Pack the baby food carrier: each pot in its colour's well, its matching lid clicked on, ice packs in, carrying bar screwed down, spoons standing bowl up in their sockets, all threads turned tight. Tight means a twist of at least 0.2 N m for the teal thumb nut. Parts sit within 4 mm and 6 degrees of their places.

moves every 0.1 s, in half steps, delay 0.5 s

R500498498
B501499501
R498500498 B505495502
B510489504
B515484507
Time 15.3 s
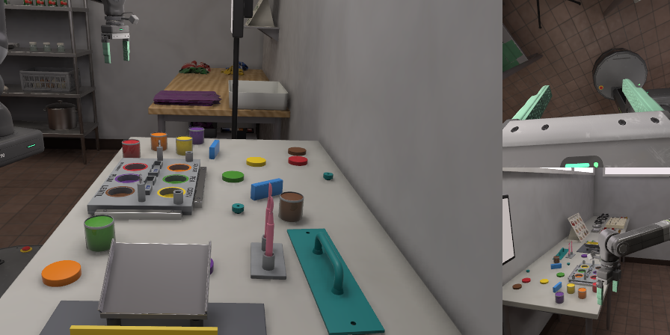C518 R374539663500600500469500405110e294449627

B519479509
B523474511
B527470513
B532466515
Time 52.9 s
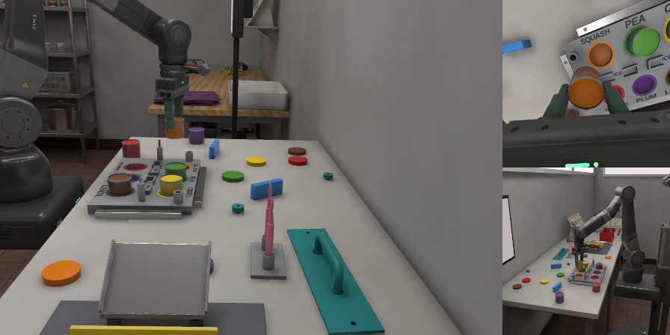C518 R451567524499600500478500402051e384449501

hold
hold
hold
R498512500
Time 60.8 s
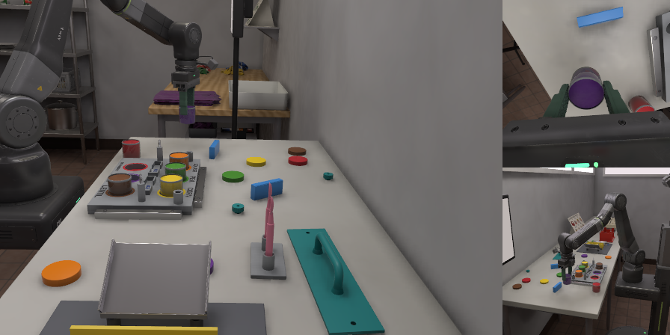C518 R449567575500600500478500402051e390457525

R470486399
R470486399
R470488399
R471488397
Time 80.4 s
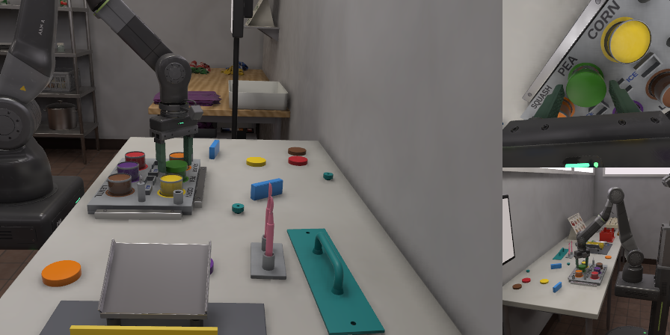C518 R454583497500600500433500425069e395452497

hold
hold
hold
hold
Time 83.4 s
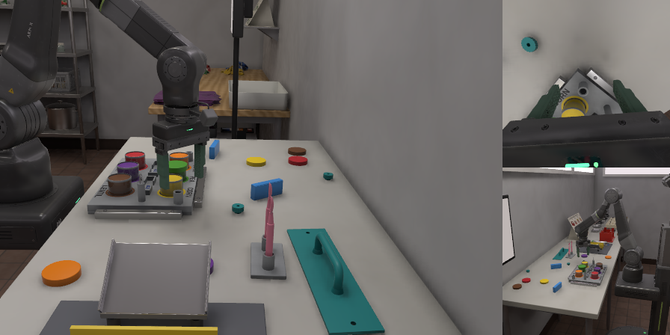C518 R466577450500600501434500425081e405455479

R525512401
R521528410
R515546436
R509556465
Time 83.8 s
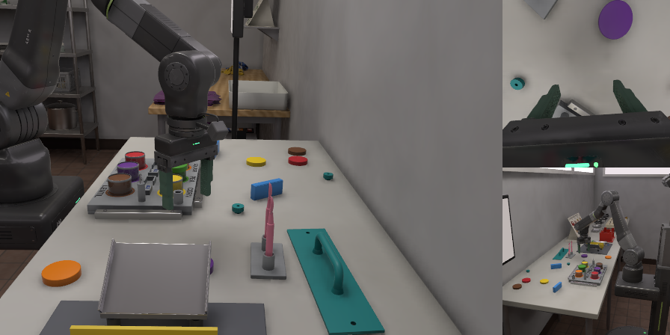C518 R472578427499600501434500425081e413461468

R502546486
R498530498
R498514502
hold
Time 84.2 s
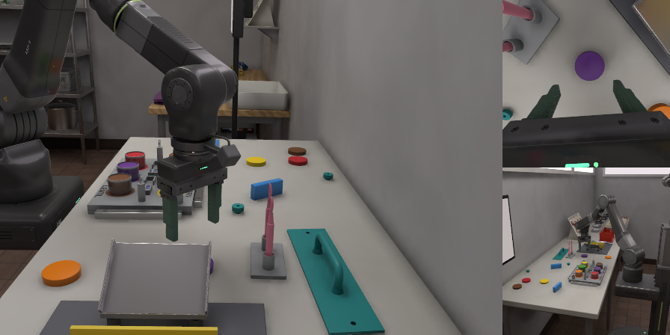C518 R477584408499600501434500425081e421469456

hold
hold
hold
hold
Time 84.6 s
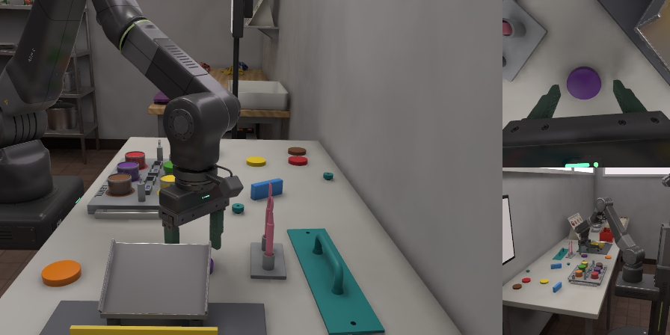C518 R477592406500600500434500425081e425473453

R499498504
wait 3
R497512506
R499524508
R499526506
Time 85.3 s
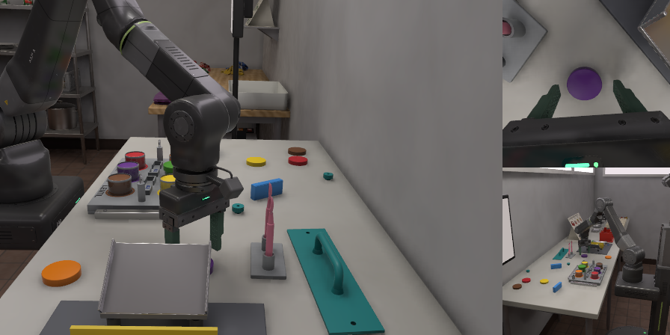C518 R478592406500600500434500425081e425473454

R497518504
R498510502
hold
hold
R498496502500500498473
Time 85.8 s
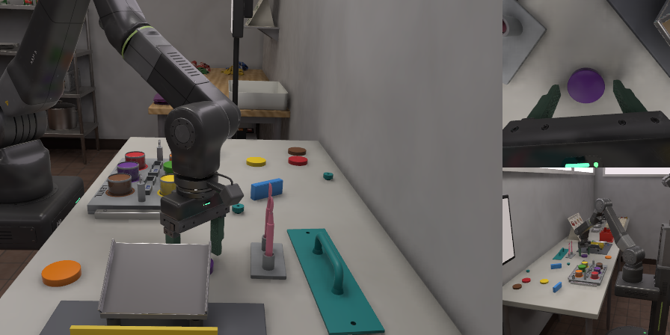C518 R478596407500600500434500425081e427475453

hold
R498498502500500500500
hold
hold
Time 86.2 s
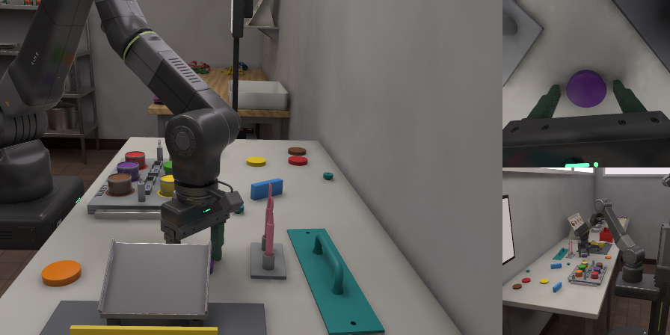C518 R478597407500600500434500425081e427475453

hold
hold
hold
R498476502
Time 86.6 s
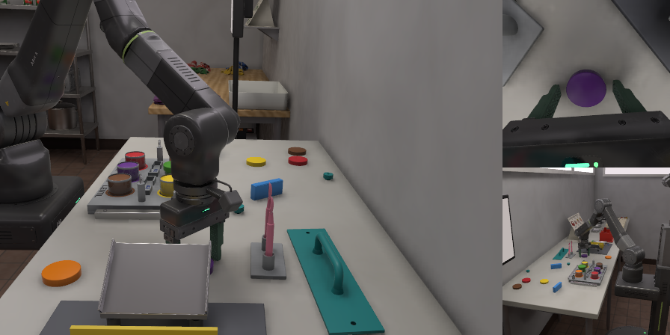C518 R478597407500600500434500425058e427475453

R497452506
R490424515
R482410530
R468414550
R458430569
R452454582
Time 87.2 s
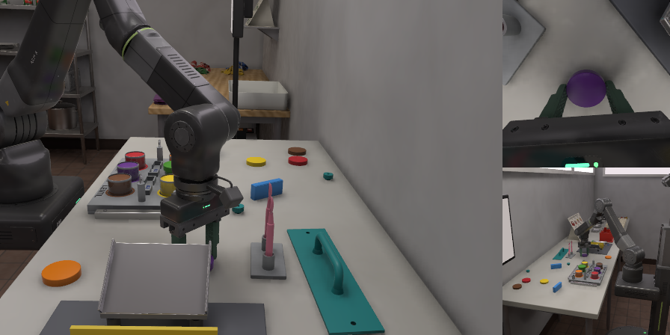C518 R477592407500600500434500425058e425473454

R447474589
R444488595
R444494595
R444496595
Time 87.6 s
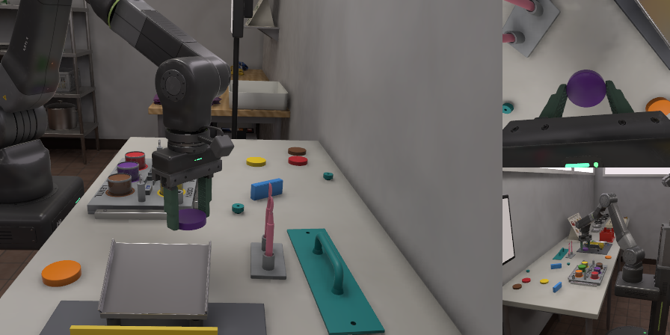C518 R471575418500600500434500425058e412461464

R442496595
R442496595
R444496595
R444496593
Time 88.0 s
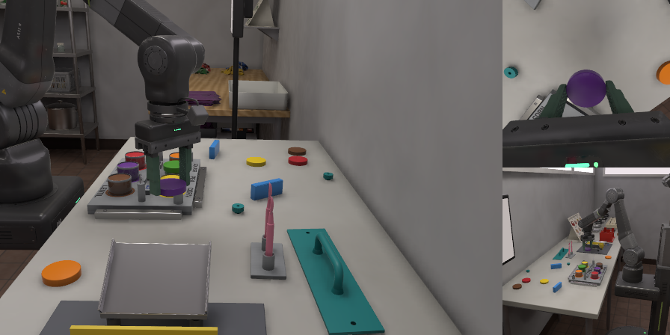C518 R460571438500600500434500425058e399453475

R444496593
R444496593
R444496595
R446496595
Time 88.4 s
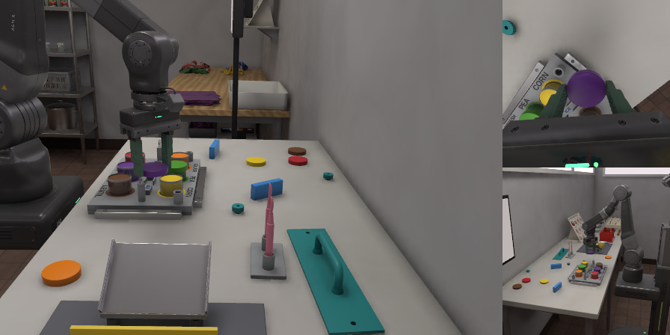C518 R447571459500600500433500425058e385449484

R449502590
R457520573
R470538552
R488538529
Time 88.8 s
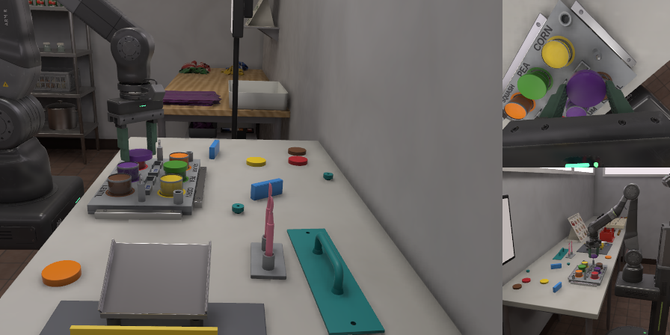C518 R435570479500600499433500425058e370446488

R497528510
R500514502
R500504500
hold
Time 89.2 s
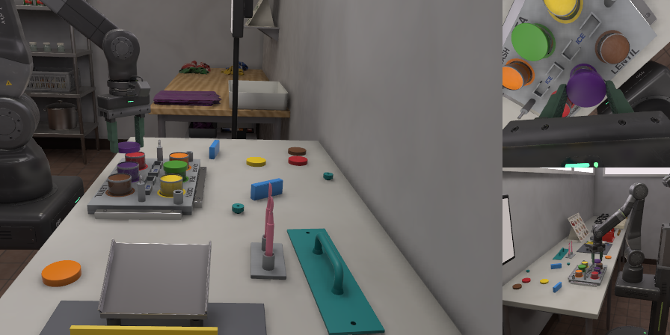C518 R425574495500600500434500425058e365446489

hold
hold
hold
R502502498
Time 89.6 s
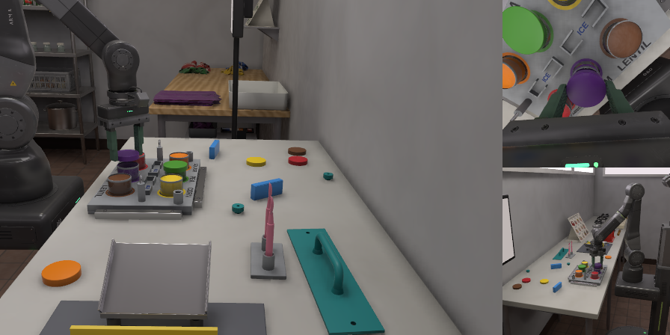C518 R425578496500600500434500425058e369446490

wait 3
R500510500
R500520500
R500522500
R500518500
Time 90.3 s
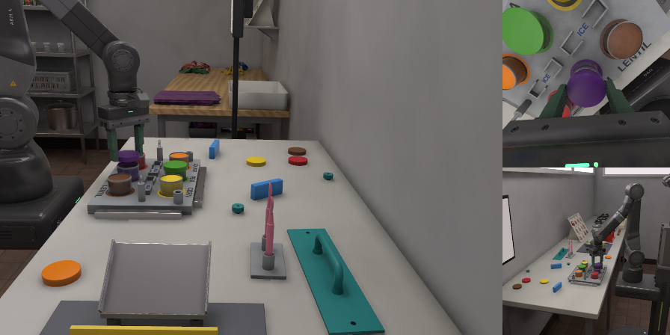C518 R425578496500600500434500425058e369446490

R500516498
R500514498
hold
hold
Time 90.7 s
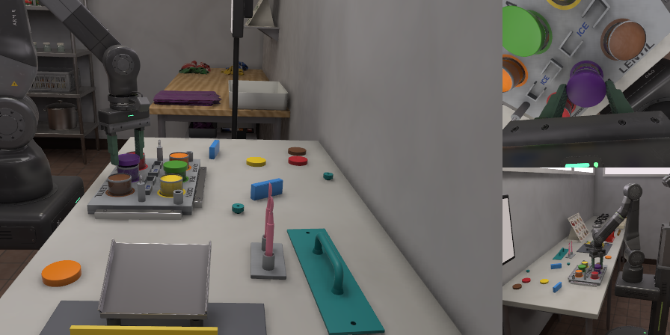C518 R425582496500600500434500425058e373447492

hold
R500502500
hold
R500502500500500500511
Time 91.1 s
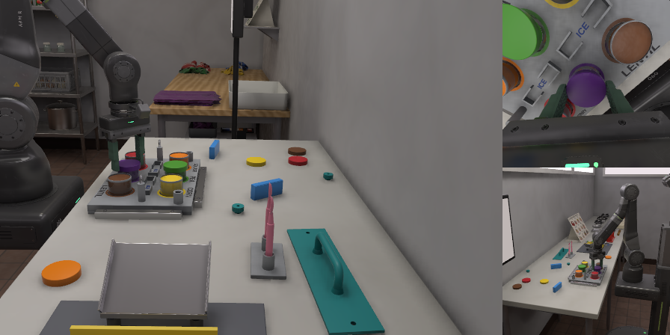C518 R426584496500600500433500425058e377447493

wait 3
R500490500
R500472498
R500470498500500500465
R500484498
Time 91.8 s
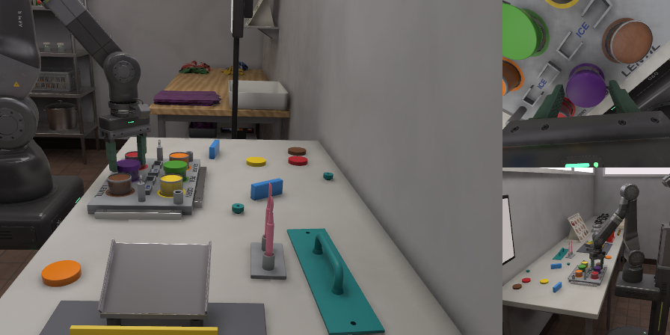C518 R426585496500600500434500425069e377447494

hold
hold
hold
hold
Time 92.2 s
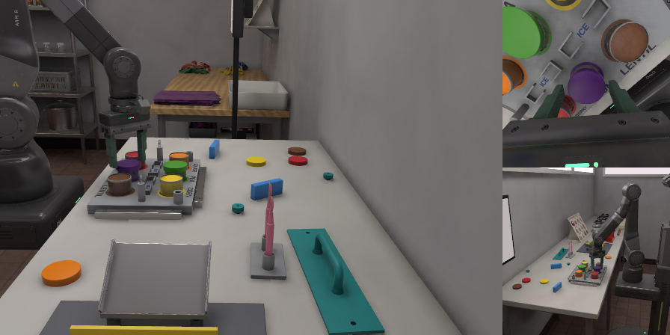C518 R426580496500600500433500425069e372447491

R500504500
R500514500
R500522500
R500522500
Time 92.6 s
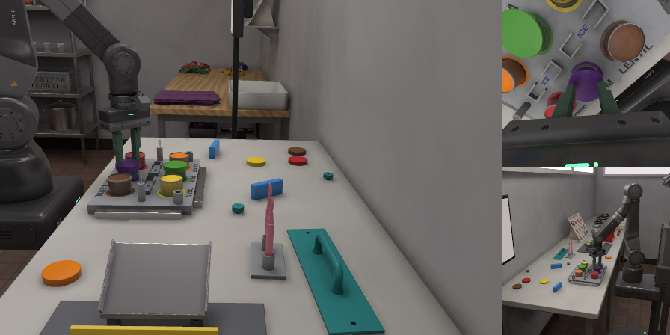C518 R426580496500600500433500425034e372447491

R500522500
hold
hold
R500508500
R499494496500500500540
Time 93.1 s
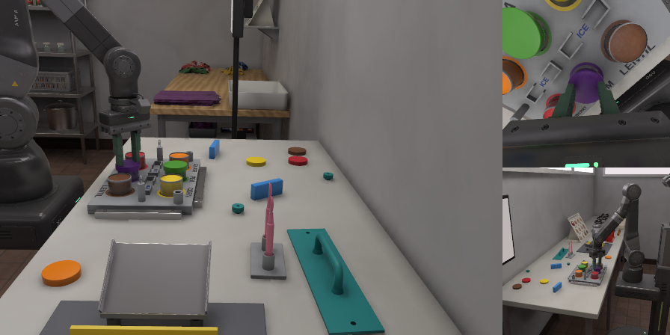C518 R426582496500600500434500425034e374447492

R500480472500500500540
R498470443500500500540
R497478421500500500540
R497492407500500500540
R499500399
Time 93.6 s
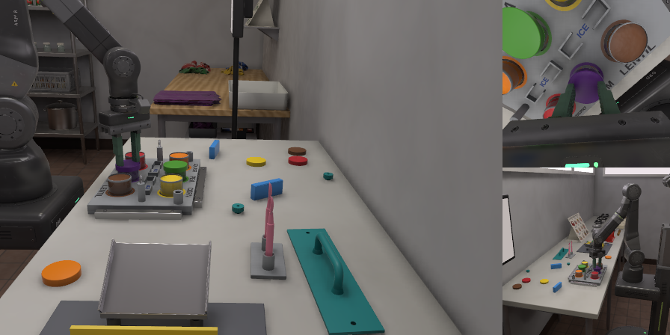C518 R426582496500600500434500425034e373447492

R499502397
R499502397
R499500397
R499500397
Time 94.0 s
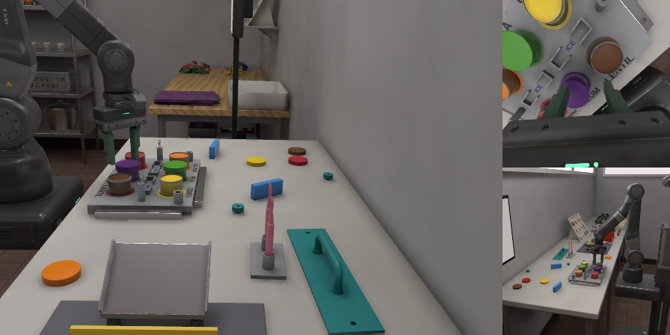C518 R425577482500600501434501425073e368446488

R499500397
R497502396
R497502398
R499500399
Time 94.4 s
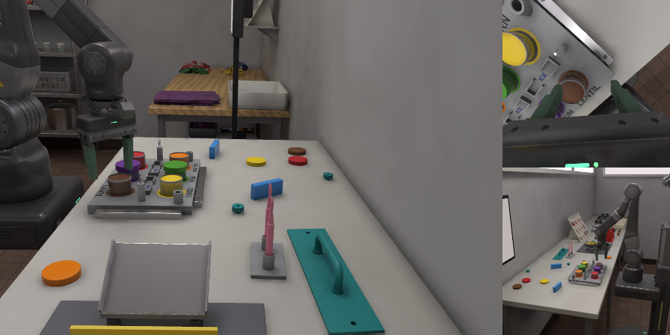C518 R425577460500600501434501425080e374447485

R499500397
R499500397
R499502399
R498516405
